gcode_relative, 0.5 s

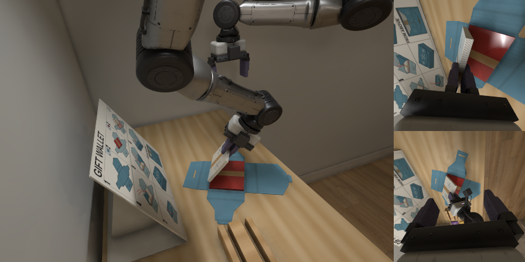R 510 70 301, 0 0 -100, 0 -100 0, 94. L 395 132 106, 28 51 -81, -40 -71 -59, 9. Base. Camera -153 372 516, 84 -23 -49, -31 -95 -9

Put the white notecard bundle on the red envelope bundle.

T2 G91 G1 X-1.7 Y-3.4 Z-13.1 A0.0 B0.0 C0.0 S6.9
